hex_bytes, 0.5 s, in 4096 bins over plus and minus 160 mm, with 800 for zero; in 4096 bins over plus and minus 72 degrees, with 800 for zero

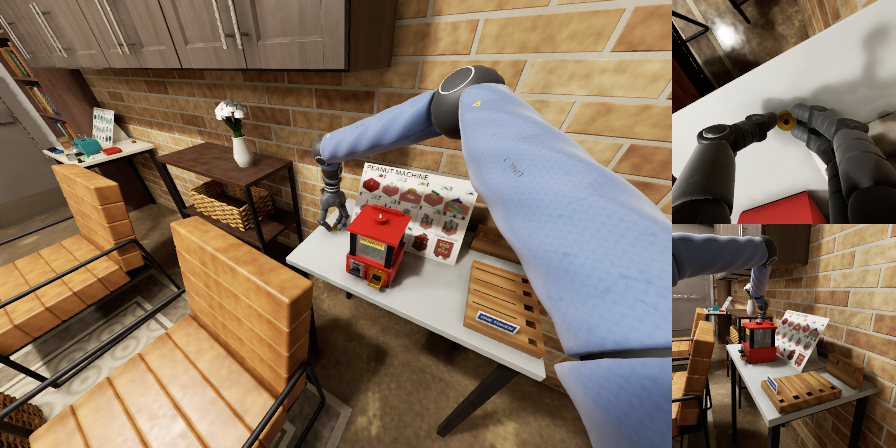R -21 593 776, 0 100 0, 87 0 50, 16, tips 0 -19 176, 15 18 177, -15 21 177. Base. Head 4 37. Camera 587, -1 60 80, 100 2 0

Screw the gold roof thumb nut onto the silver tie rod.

7687DE680800800800FED8008008008007F47FB800800800800800800800800
